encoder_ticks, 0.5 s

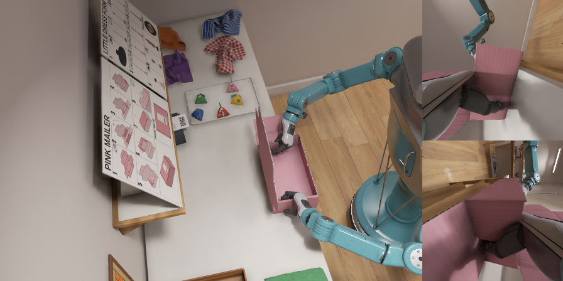R joints 50 31 -33 106 54 -60 -62, 620 -117 803, 68 2 -73, 2 100 5, 0, tips 15 37 124, 20 51 125, 4 50 125. L joints 70 47 -57 90 108 -44 -92, 632 150 815, 58 -30 -76, 18 96 -23, 13, tips 21 -35 126, 20 -63 124, 4 -63 124. Torso joints 159. Base. Camera 821 822 2213, 3 -59 -80, -98 12 -12
2622,2395,1671,3255,2660,1366,1341,0,15,37,124,20,51,125,4,50,125,2843,2584,1398,3067,3280,1546,999,13,21,-35,126,20,-63,124,4,-63,124,159,0,0,2048

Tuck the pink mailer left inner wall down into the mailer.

2620,2395,1672,3254,2660,1370,1337,0,16,49,120,20,42,121,5,49,124,2922,2565,1340,3055,3205,1477,1173,0,16,-52,121,20,-60,123,4,-63,124,158,0,0,2048
